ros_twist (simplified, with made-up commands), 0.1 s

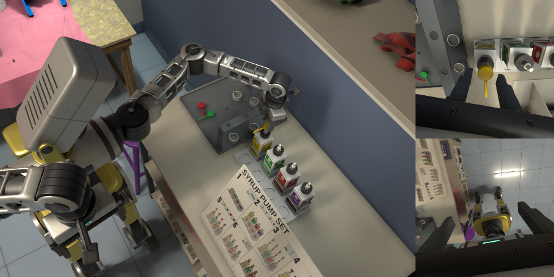R 341 -25 586, 0 0 -100, 0 -100 0, 110. L 206 653 218, 0 0 -100, 91 -42 0, 42. Base. Camera 642 -20 1302, -40 36 -84, 62 78 4

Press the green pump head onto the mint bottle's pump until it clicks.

right_twist: {linear: {x: 0.000, y: 0.000, z: 0.000}, angular: {x: 0.00, y: 0.00, z: 0.00}}
right_gripper: {position: 0.110}
left_twist: {linear: {x: -0.129, y: -0.016, z: 0.028}, angular: {x: -0.07, y: -0.03, z: 0.11}}
left_gripper: {position: 0.041}
cmd_vel: {linear: {x: 0.000, y: 0.000}, angular: {z: 0.00}}
